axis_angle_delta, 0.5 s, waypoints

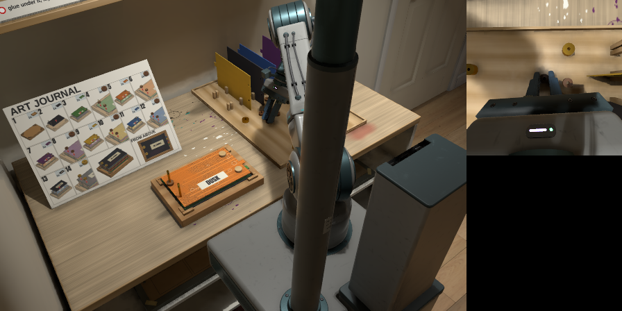R 549 -248 26, -5 51 -86, 100 10 -1, 17. Base. Camera -352 448 863, 64 -39 -66, -56 -83 -5

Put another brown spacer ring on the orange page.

position: -0.7 1.7 1.4; rotation: 0.03 0.02 1.00 0.7; gripper: 0.0
base: 0.0 0.0 0.0
